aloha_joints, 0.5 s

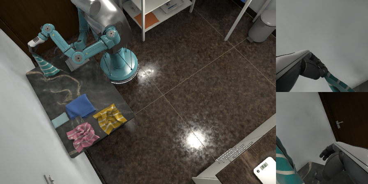R joints 24 -1 -56 112 -68 -92 130, 515 -52 881, 91 18 -37, 26 -95 17, 49, tips 15 15 125, 21 79 126, 4 79 125. L joints 94 1 -53 89 8 -103 56, 646 9 1122, 50 7 -87, -86 -12 -50, 0, tips 15 -47 123, 22 -51 126, 4 -43 124. Torso joints 208. Base. Camera 483 1157 2409, -20 -31 -93, -81 59 -3
[1.645, 0.010, -0.930, 1.557, 0.136, -1.805, 0.979, 0.00, 0.015, -0.047, 0.123, 0.022, -0.051, 0.126, 0.004, -0.043, 0.124, 0.425, -0.010, -0.978, 1.952, -1.182, -1.612, 2.266, 0.51, 0.015, 0.015, 0.125, 0.021, 0.079, 0.126, 0.004, 0.079, 0.125, 0.208, 0.000, 0.000, 0.000]

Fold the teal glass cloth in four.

[1.645, 0.010, -0.929, 1.558, 0.137, -1.805, 0.979, 0.00, 0.021, -0.078, 0.104, 0.018, -0.026, 0.112, 0.006, -0.034, 0.118, 0.425, -0.009, -0.978, 1.953, -1.181, -1.612, 2.265, 0.51, 0.015, 0.015, 0.125, 0.021, 0.079, 0.126, 0.004, 0.079, 0.125, 0.208, 0.000, 0.000, 0.000]
